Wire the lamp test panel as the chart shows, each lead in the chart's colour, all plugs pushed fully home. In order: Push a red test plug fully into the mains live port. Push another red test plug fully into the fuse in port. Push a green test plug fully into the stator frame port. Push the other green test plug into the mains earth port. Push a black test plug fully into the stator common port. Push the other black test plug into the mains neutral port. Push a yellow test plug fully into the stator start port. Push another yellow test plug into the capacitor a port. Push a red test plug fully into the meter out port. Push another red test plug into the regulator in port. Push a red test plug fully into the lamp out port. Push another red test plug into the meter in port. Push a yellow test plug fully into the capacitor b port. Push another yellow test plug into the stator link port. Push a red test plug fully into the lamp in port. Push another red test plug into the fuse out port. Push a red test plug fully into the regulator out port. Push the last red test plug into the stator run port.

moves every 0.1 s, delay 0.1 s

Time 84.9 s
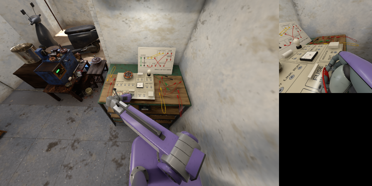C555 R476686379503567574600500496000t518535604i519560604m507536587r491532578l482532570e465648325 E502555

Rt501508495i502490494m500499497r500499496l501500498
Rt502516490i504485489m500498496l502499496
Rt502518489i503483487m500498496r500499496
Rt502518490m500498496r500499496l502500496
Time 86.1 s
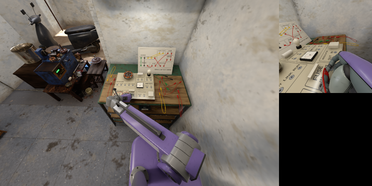C555 R476686379503567575600500496000t518537604i520557604m507532575r492529568l483530559e465648325 E502555

R501507500m500500497r500500497l501501499
R501508500
R501509500
R500509500m500501499r500500497
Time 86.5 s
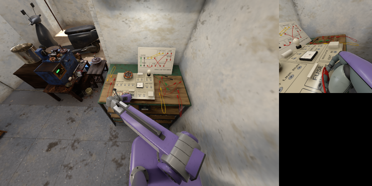C555 R476687380503566575600500495000t520537603i519556603m507532571r492529566l483531557e465649325 E502555

hold
hold
R500508501
hold
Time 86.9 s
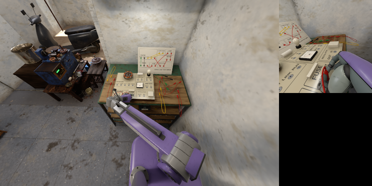C555 R476687380503567575600500496000t522537603i519556602m507533570r492528564l483531556e465650325 E502555

hold
R500506501
R500504501
R500502501
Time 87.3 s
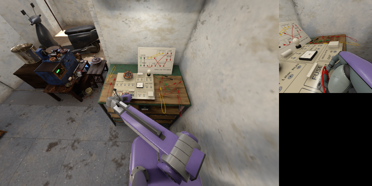C555 R476687380503567574600500496000t522537603i519556602m507533570r492528564l483531556e465650325 E502555

R500501500t500518490i504484490l500500501
R500501500t499513493i502489493m500500503r500501502l500501503
Rt498503498i500499499m500501510r500500503l500500505
Rt497495500i499507502m500501512r499501509l500500511
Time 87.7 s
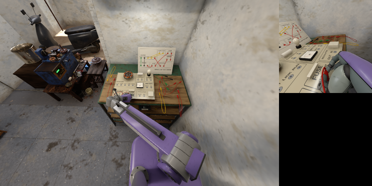C555 R476687379503567574600500496000t521537604i519557603m507533570r492529565l483531556e465649325 E502555

Rt497494500i499508502m499503512l499501511
Rt496494501i498507502
Ri499503501m500503504r500501503l500501505
Rt499500500i499500500m500501502r500501503
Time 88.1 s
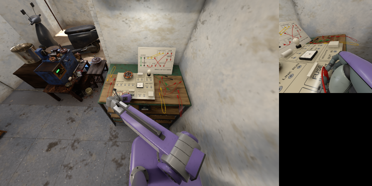C555 R476687379503567574600500496004t518531604i518565605m506535584r491530575l482532567e465649325 E502555

Rt501499500i500501500l500501502
R501498498m500500501r500501501l500501502
R501496495
R501491489
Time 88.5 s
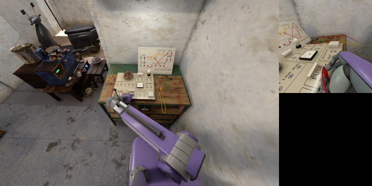C555 R476687379503567574600500496006t518530604i518566605m506536586r491531578l482532570e465649325 E502555

R500487483
R497485474i500499500
R495487471
R497492479
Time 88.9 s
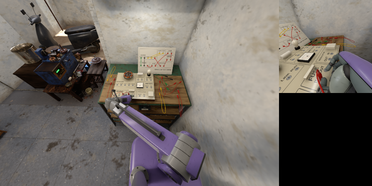C555 R476683373503567574600500496007t518529604i518566605m506536587r491532578l482532570e465645319 E502555

hold
hold
hold
hold
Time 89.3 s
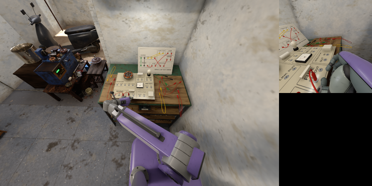C555 R475681367503567575600500496007t518529604i518566605m506536587r491532578l482532570e465644314 E502555

R503503514
R505507527t499502500i500499500
R505510530t500503499i501497499r500500499l501500500
R503509521t500501500i500499500
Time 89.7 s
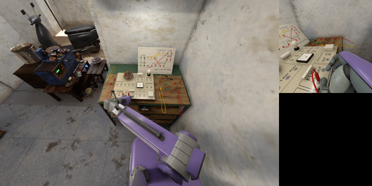C555 R475682373503567574600500495006t518529604i518565605m506536587r491532578l482532570e465645319 E502555

R502507512
R501504507
R501502504l500500501
hold
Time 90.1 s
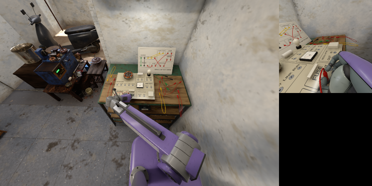C555 R476686379503567574600500496004t518531604i518564605m506536587r491532578l482532570e465648324 E502555

hold
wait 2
R502499500
hold
Rt500502499i500498499
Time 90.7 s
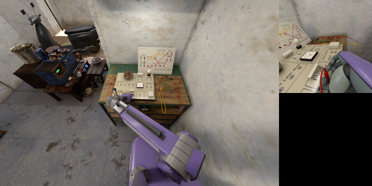C555 R476686379503567574600500496005t518531604i518564605m506536587r491532578l482532571e465648325 E502555

Rt500505500i501495499
Rt500505500
Ri501495499
Rt500502500i501495499
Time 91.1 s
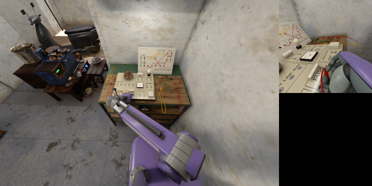C555 R476686379503567574600500496000t518535604i519560604m506536587r491532578l482532571e465648325 E502555

Rt500500498i500497498
Rt501509495i502490494m500499497r500499496l501500497
Rt502516490i503484489m500498496l502499496
Rt502518489i503483488m500498496r500499496
